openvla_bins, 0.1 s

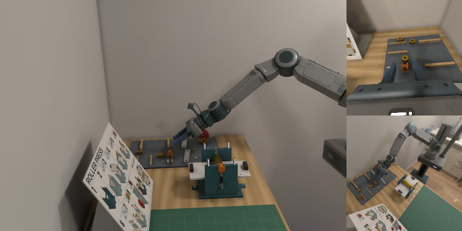R 12 108 1590, -80 57 20, -2 -35 94, 42. Base. Camera 753, -4 -93 -35

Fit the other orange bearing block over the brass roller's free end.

127 131 129 128 128 128 97 128 128 128
